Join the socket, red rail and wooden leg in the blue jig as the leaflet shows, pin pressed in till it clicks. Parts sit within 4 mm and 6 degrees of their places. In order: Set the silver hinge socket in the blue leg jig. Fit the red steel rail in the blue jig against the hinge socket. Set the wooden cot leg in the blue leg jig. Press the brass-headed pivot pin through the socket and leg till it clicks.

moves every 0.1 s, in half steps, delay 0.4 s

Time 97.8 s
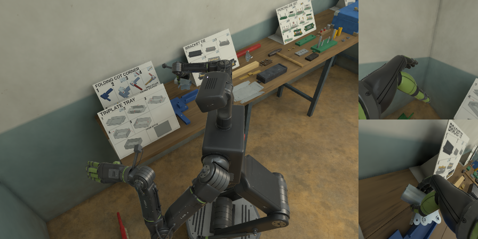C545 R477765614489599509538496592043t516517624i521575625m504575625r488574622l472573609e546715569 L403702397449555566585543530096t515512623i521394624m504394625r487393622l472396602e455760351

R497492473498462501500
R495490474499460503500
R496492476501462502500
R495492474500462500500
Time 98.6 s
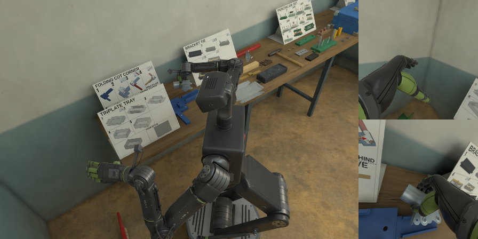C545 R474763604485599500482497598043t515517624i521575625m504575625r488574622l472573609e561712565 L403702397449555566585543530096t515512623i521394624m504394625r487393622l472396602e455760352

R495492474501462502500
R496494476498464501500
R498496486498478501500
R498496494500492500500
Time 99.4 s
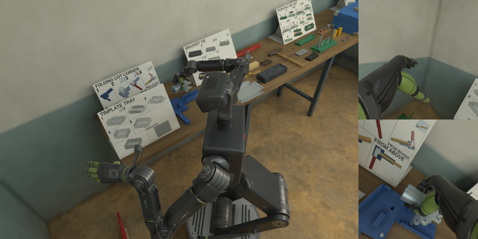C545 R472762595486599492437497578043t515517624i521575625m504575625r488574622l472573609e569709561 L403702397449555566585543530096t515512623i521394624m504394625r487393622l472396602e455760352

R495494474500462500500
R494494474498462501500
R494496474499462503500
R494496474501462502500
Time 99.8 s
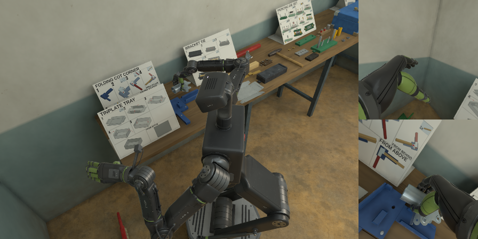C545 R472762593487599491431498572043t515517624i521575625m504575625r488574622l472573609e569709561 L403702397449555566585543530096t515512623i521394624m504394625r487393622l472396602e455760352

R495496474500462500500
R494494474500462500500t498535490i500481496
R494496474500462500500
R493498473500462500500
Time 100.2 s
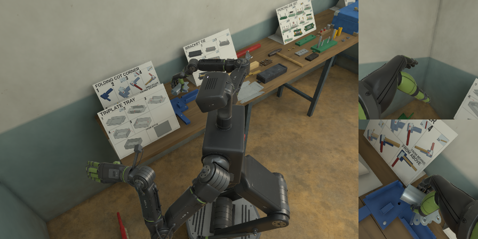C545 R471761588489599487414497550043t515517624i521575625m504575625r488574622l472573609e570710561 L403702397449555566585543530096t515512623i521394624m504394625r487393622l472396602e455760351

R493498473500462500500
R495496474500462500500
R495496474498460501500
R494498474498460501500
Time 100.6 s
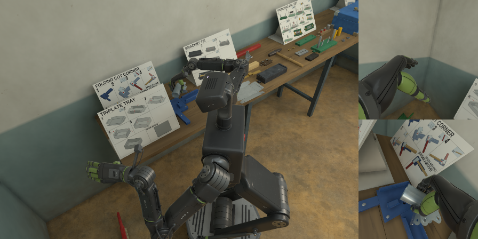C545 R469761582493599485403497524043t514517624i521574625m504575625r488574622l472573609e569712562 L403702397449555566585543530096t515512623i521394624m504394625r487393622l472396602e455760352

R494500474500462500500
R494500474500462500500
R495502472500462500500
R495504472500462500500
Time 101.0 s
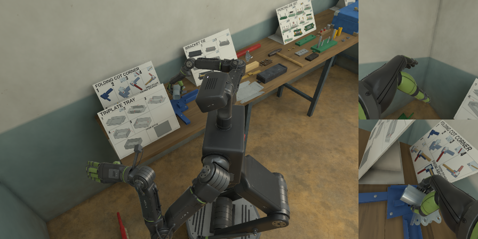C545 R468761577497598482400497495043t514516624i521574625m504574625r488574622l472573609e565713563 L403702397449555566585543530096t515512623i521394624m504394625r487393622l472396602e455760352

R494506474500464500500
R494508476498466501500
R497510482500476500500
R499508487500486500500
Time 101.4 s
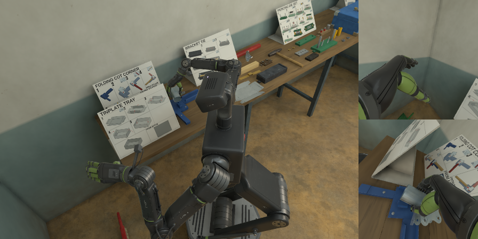C545 R467762571502598482406496467043t514516624i521574625m504574625r488574622l472573609e559714566 L403702397449555566585543530096t515512623i521394624m504394625r487393622l472396602e455760352

R501504493500492500500t500536490m501490498l500498500
hold
hold
hold
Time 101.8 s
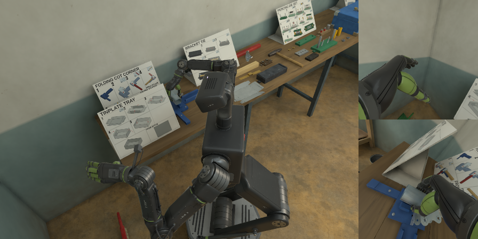C545 R466764568506598483415496448043t514516624i521574625m504574625r488574622l472573609e553715567 L403702398449555566585543530096t515512623i521394624m504394625r487393622l472396602e455760352

hold
R496504495t501536489
R491514493499500498500
R485528491497500497500
R484536492497502497500
R486534493497500497500
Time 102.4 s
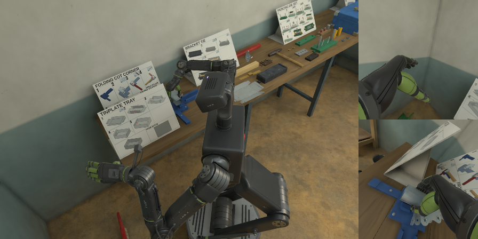C545 R466765567506598483416496446043t514516625i521574625m505574626r488574622l472573610e552715567 L403702397449555566585543530096t515512623i521394624m504394625r487393622l472396602e455760352

R491526495497500497500
R498518496497500497500
R501510497
hold
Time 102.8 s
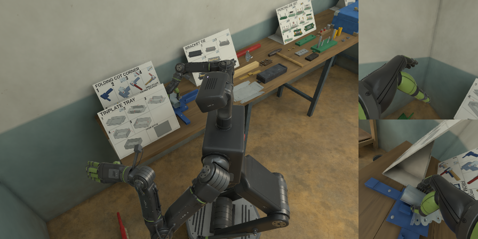C545 R463771566508598481416496446043t514516624i521574625m505574626r488575622l472573610e549716568 L403702398449555566585543530096t515512623i521394624m504394625r487393622l472396602e455760352

R501504497
R501504497499500498500
hold
Rt502536490r500496499
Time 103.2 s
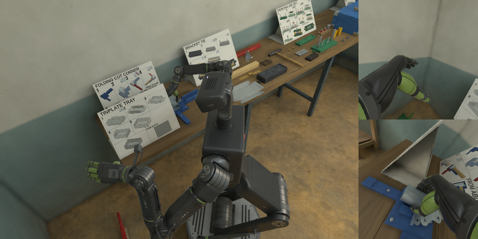C545 R462775565509597478416496446043t514516624i521574625m505574625r488574622l472573610e546717569 L403702397449555566585543530096t515512623i521394624m504394625r487393622l472396602e455760352

Rt501528493i499487497m500493498r500497499
R501500497t500510499i500495500m500498500r500499500l500499500
R501496497500500500500t500499500i500501500m500501500r500501500l500501500
R501496497501500502500t499497500i500503500m500503500r500503500l500504500
Rt499496500i500505500m500505500r500505500l500505500
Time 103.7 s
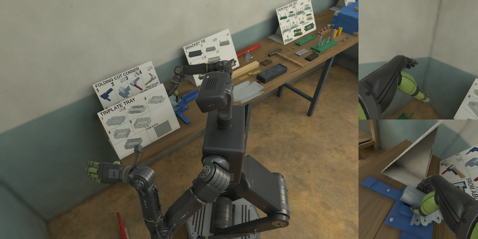C545 R462775565509597478416496446043t515516625i521574625m505574625r488574621l472573610e546717569 L403702397449555566585543530096t515512623i521394624m504394625r487393622l472396602e455760352

Rt500491500i500512500m500511500r500510500l500512500
Rt500491499i500509500m500508500
Rt501496500i500505500l500507499
Rt501501500
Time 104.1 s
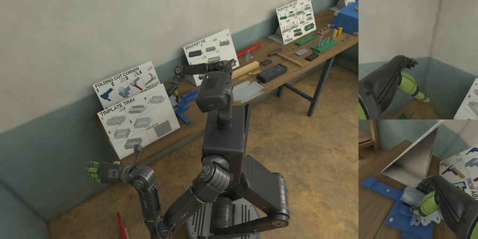C545 R462775565509597478416495446048t515513625i521576626m505576625r488576621l472576610e546717569 L403702398449555566585543530096t515512623i521394624m504394625r487393622l472396602e455760352

Rt500503500i500499500l500501500
Rm499500500
hold
hold
R502484499t500497500i500503500m500503500r500503500l500503499
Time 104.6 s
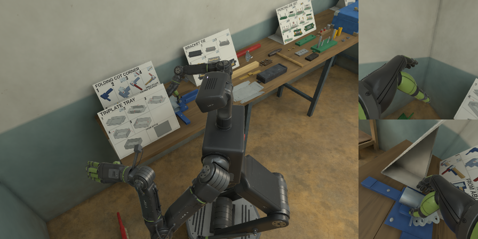C545 R462775565509597478416495446064t515506624i521586626m505585625r488585621l472587609e546717569 L403702398449555566585543530096t515512623i521394624m504394625r487393622l472396602e455760352

R504468500
R507448501
R507436501r500501500
R507444501
R506460500
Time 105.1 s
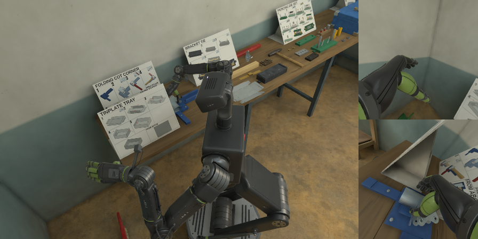C545 R462773566509597478416495446065t515507624i521587626m504587625r488587621l472589609e546716569 L403702398449555566585543530096t515512623i521394624m504394625r487393622l472396602e455760352

R504478498
hold
hold
hold
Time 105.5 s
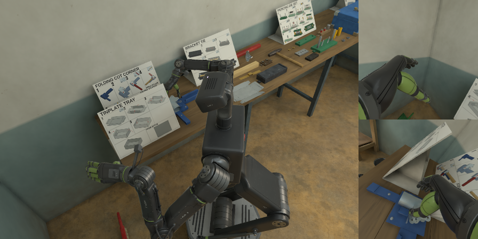C545 R463762566509597478416495446068t515505624i521588626m504588625r488588621l472591608e548716568 L403702397449555566585543530096t515512623i521394624m504394625r487393622l472396602e455760352

B499499500
B496497500
R502498499 B493493500
B488489500
B484486500
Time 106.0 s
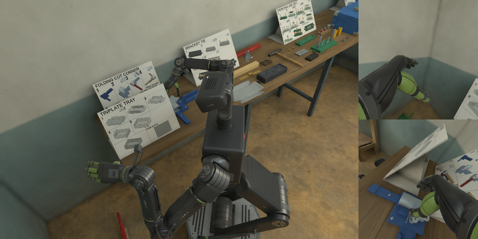C545 R464760566509597478416495446068t515505624i521588626m504588625r488589621l472591608e549715568 L403702398449555566585543530096t515512623i521394624m504394625r487393622l472396602e455760352

B480483500
B477479499
B473475499
B469472500
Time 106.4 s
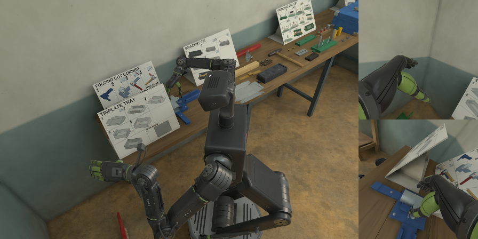C545 R468760569509597478416496446068t515505624i521588626m504588625r488589621l472591608e552715570 L407703400449555566585543530096t515512623i521394624m504394625r487393622l472396602e458760354

B466470500
B463467499
B459464499
B456461500
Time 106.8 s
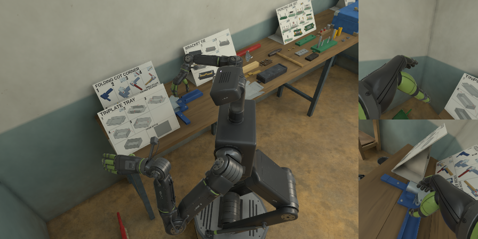C545 R480760576509597478416496446068t515505624i521588626m504588625r488589621l472591608e563715577 L419702407449555567585543530096t515512623i521394624m504394625r487393622l472396602e469760360

B454459500
B452458499
B450456499
B449454499
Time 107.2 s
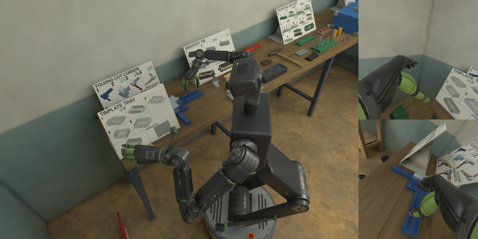C545 R499760588509597478416496447068t515505624i521588626m504588625r488589621l472591608e582715588 L438702419449555567585543529096t515512623i521394624m504394625r487393622l472396602e487760371

B447452499
B446451499
B444450499
B444450499
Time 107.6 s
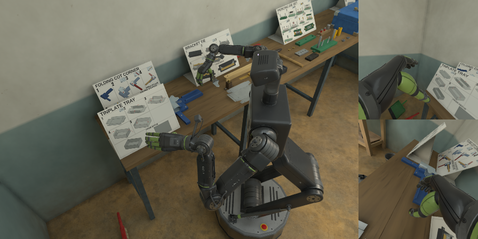C545 R524760602509597478415496447068t515505624i521588626m504588625r488589621l472591608e606715602 L462702433449555567585543529096t515512623i521394624m504394625r487393622l472396602e511760385

B443450499
B444450499
B444450499
B445451500
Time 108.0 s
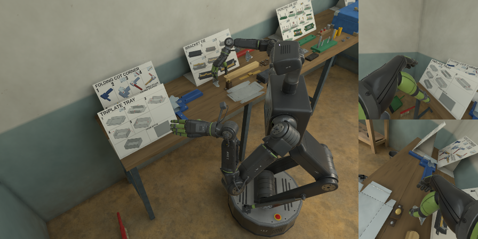C545 R551760619509597478415496447068t515505624i521588626m504588625r488589621l472591608e633715618 L489702450450555567585543529096t515512623i521394624m504394625r487393622l472396602e537760402

B445451500
B446452499
B448454499
B450455499
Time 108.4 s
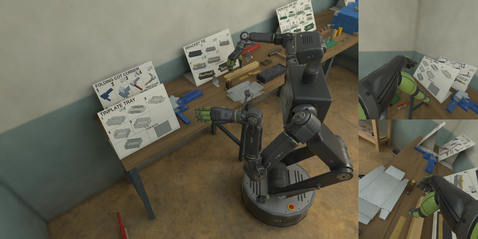C545 R580760635508597478415495447068t515505624i521588626m504588625r488589621l472591608e661715634 L517702467450555567586543529096t515512623i521394624m504394625r487393622l472396602e565760418

B451457499
B453459499
B457461500
B460463500
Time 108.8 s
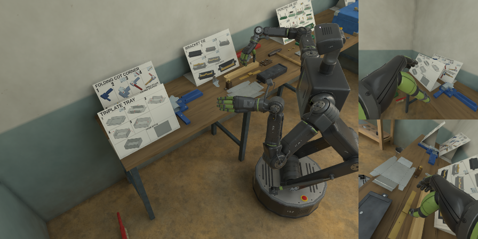C545 R606760650508597478415495447068t515505624i521588626m504588625r488589621l472591608e688715649 L544702482450555567585543529096t515512623i521394624m504394625r487393622l472396602e592760434

B462466499
B465469499
B468472500
B472475500
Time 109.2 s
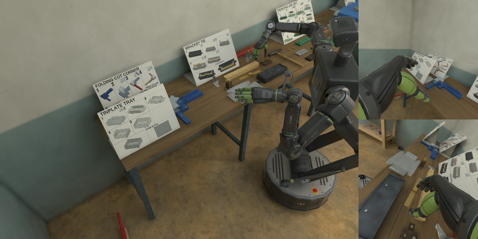C545 R629760664508597478415495448068t515505624i521588626m504588625r488589621l472591608e711715663 L567702495450555567585543529096t515512623i521394624m504394625r487393622l472396602e615760447

B476478499
B480482499
B483485500
B487489500
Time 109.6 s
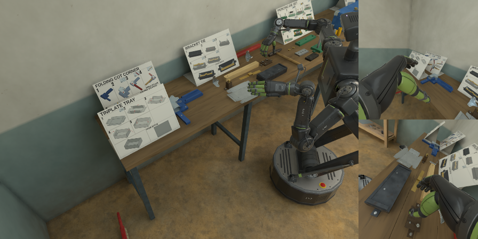C545 R646760674508597478415495448068t515505624i521588626m504588625r488589621l472591608e729715673 L584702506450555567586543528096t515512623i521394624m504394625r487393622l472396602e632760458

B491492500
B495496500
hold
hold
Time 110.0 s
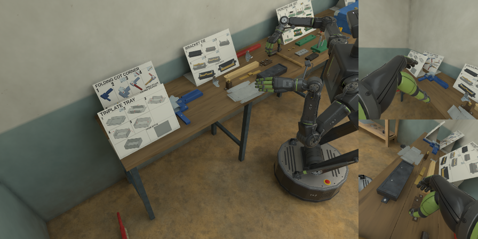C545 R656760679508597478415495448068t515505624i521588626m504588625r488589621l472591608e740715679 L593702511450555567586543528096t515512623i521394624m504394625r487393622l472396602e643760464

hold
hold
hold
hold
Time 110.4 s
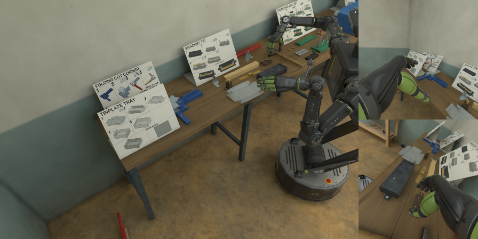C545 R658760680508597478415495448068t515505624i521588626m504588625r488589621l472591608e743715681 L595702512450555567586543528096t515512623i521394624m504394625r487393622l472396602e646760466

hold
hold
R497492503498506501500
R490486513496512502500
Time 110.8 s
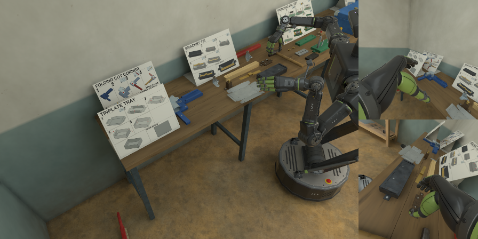C545 R658760680508597478415495448068t515505624i521588626m504588625r488589621l472591608e743715681 L595702512450555567586543528096t515512623i521394624m504394625r487393622l472396602e646760466

R482482525493520503500
R477484533491528504500
R473490539488534503500
R471496540488536503500
R469498541489538505500
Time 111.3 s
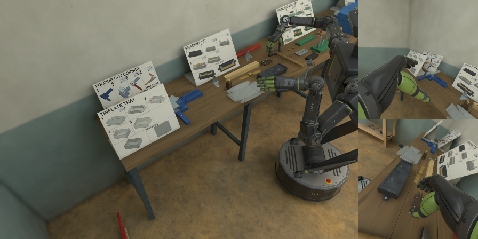C545 R657759682507597476413494452068t515505624i521588626m504588625r488589621l472591608e743715681 L595702512450555567586543528096t515512623i521394624m504394625r487393622l472396602e646760466

R471500540489538505500
R471502540489536505500
R471504540487536505500
R472504542487536505500
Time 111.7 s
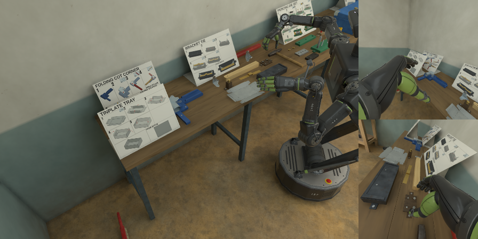C545 R651757690498594467404489474068t515505624i521588626m504588625r488589621l472591608e741716681 L595702512450555567586543528096t515512623i521394624m504394625r487393622l472396602e646760466

R472506542489536505500
R471506540489536505500
R471506538489538505500
R473506539489538505500
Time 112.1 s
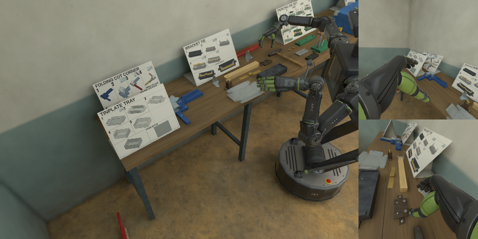C545 R644758699485591461401485502068t515505624i521588626m504588625r488589621l472591608e739716681 L595702512450555567586543528096t515512623i521394624m504394625r487393622l472396602e646760466

R472508538489536505500
R471510538489536505500
R471512538488536503500
R473512539488536503500
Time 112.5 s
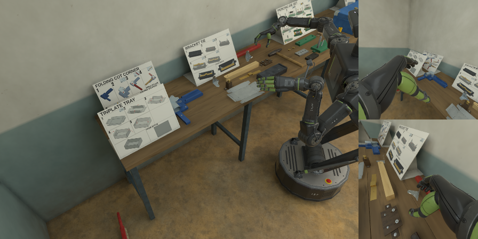C545 R637760708472586458406483530068t515505624i521588626m504588625r488589621l472591608e737717682 L595702512450555567586543528096t515512623i521394624m504394625r487393622l472396602e646760466

R472512538489536505500
R471514538489538505500
R470518537489536505500
R472522536489534505500
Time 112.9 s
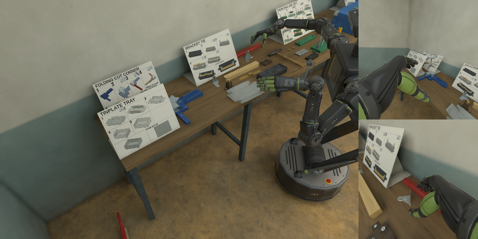C545 R630762717458582460418485555068t515505624i521588626m504588625r488589621l472591608e733718682 L595702512450555567586543528096t515512623i521394624m504394625r487393622l472396602e646760466

R477526533489532505500
R484522524493524503500
R490516513496516502500
R496506506
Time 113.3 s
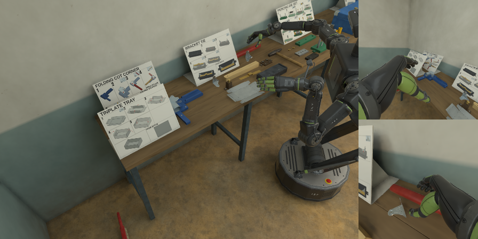C545 R623766726446577466436489576068t515505624i521588626m504588625r488589621l472591608e727720682 L595702512450555567586543528096t515512623i521394624m504394625r487393622l472396602e646760466

hold
hold
hold
hold
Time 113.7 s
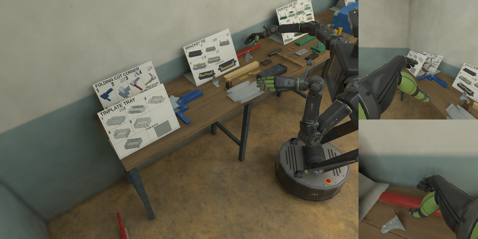C545 R618771732438573471451493587068t515505624i521588626m504588625r488589621l472591608e722722682 L595702512450555567586543528096t515512623i521394624m504394625r487393622l472396602e646760466

R498508494t500505500i500497500m500495500r500495500l500495501
R493520494e485504500
R488536492500502500500i500497500
R487544490t500504500r500499500
R489542489t501513499i500494499m500497499
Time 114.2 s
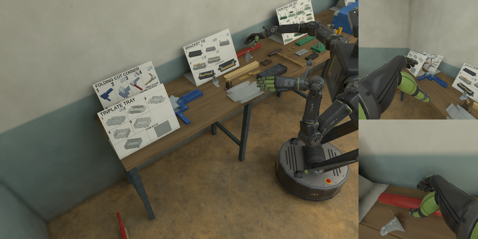C545 R618772732438573472452493587068t515505624i521588626m504588625r488588621l472591608e721722682 L595702512450555567586543528096t515512623i521394624m504394625r487393622l472396602e646760466

R495526493t500504500i500499500m500499500
R498510496t500496500m500501500
Ri500502500
hold
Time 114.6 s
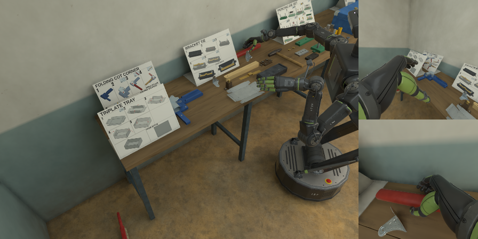C545 R615780730438573472452493588057t515511624i521584626m504583625r488584621l472586609e717725681 L595702512450555567586543528096t515512623i521394624m504394625r487393622l472396602e645760466

hold
Rt500507500i500494500m500494500r499494500l500495500
Rt500513500i500488500m500488500r499488500l500489500
Rt500512500i500488500m500488500r499488500l500489500
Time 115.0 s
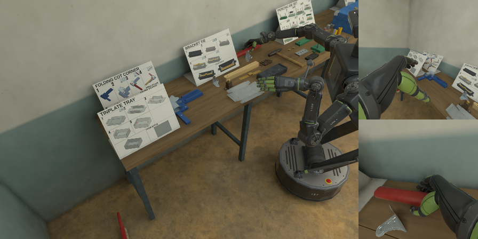C545 R615783730438573473453493588057t515511624i521583625m504583625r488584621l472586609e716727681 L595702512450555567586543528096t515512623i521394624m504394625r487393622l472396602e645760466

Rt500510500i500488500m500488500r500488500l500489500
Rt500503499i500499499m500500499r500495500l500496500
Rt501515496i499496498m500498498r500499500l499499500
Rt502527492i499491497m500496497r500498500
Rt503528492i499489497m500493498
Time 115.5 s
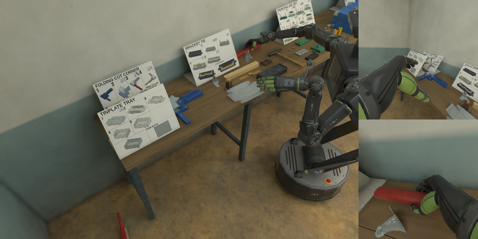C545 R615783730438573473453492588039t515519624i521573625m504574626r488576621l473576609e716727681 L595702512450555567586543528096t515512623i521394624m504394625r487393622l472396602e645760466

Rt502527492i500485497m501490498r499497499
hold
hold
Rl499499500
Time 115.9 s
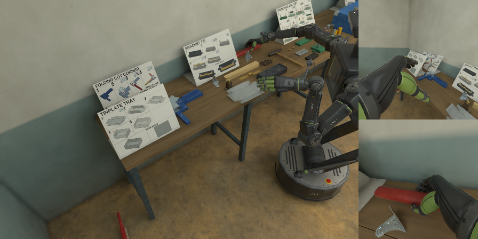C545 R615783730438574473453492588037t515521624i521572625m504574625r488573622l473573609e716727681 L595702512450555567586543528096t515512623i521394624m504394625r487393622l472396602e645760466

hold
R500498496
R500488496
R500474496500500500500
R502446499
R504418498
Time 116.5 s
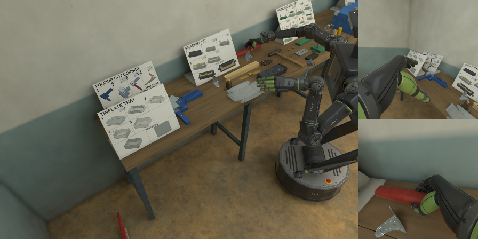C545 R615783730438573473453492588036t516521624i521571625m504573625r488573621l473573609e716727681 L595702512450555567586543528096t515512623i521394624m504394625r487393622l472396602e645760466

R503400497
R503392497
R501390497e514470503
R501390497t500527492r501498500l501499500e506472500
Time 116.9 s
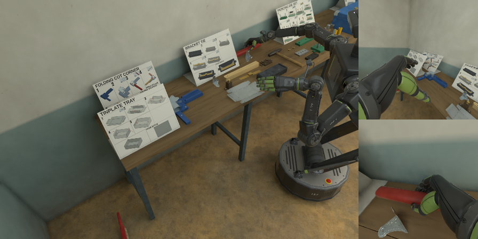C545 R615778730438574473453492588036t516521624i521571625m504573625r487572621l472573609e717724681 L595702513450555567586543528096t515512623i521394624m504394625r487393622l472396602e645760466

R499388498e503472497
R501390497
R500388496
R500390496
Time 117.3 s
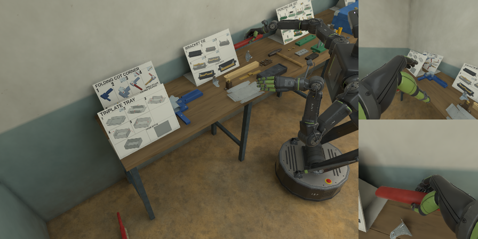C545 R615757731438574473453492588036t516521624i521571625m504573625r487572621l472573609e722717682 L595702512450555567586543528096t515512623i521394624m504394625r487393622l472396602e646760465

R501394497
R503402497
R503424497
R501448497
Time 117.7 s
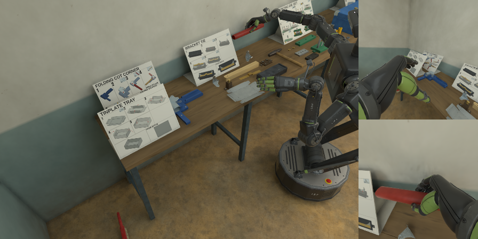C545 R615735731438574473453492588036t515521624i521571625m504573625r488573622l473573609e721712682 L595702512450555567586543528096t515512623i521394624m504394625r487393622l472396602e646760466

R501474497
hold
hold
R503494497
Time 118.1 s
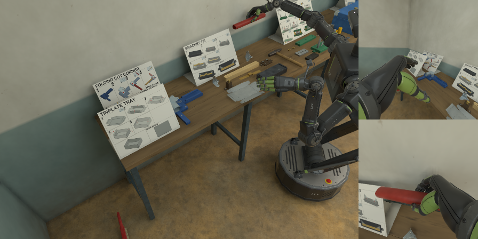C545 R615715731438574473453493588036t515521624i521571625m504573625r488573622l473573609e717706681 L595702512450555567586543528096t515512623i521394624m504394625r487393622l472396602e646760466

hold
Re494514500
Re489524500
R501496497
R501494497503500501500e487520501
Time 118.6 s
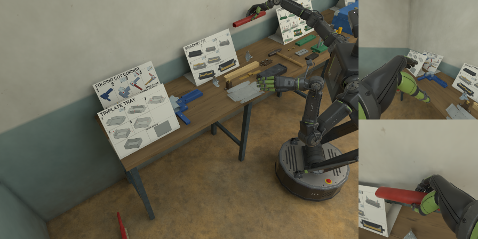C545 R615713731438574473453493588036t515521624i521571625m504573625r488573622l473573609e716705681 L595702513450555567586543528096t515512623i521394624m504394625r487393622l472396602e646760465

Re491524499
Re487518501
Re485516500
R503494497e484522498
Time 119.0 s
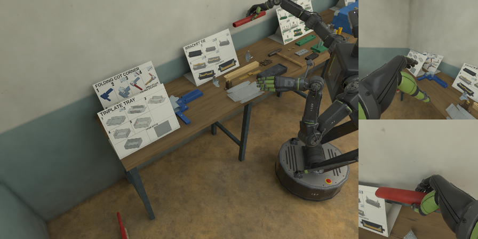C545 R615713731438574473453493588036t515521624i521571625m504573625r488573622l473573609e715709681 L595702513450555567586543528096t515512623i521394624m504394625r487393622l472396602e645760466

Re482522499
R503492497e481518495 Le500498500
Re478516494
Re475518493
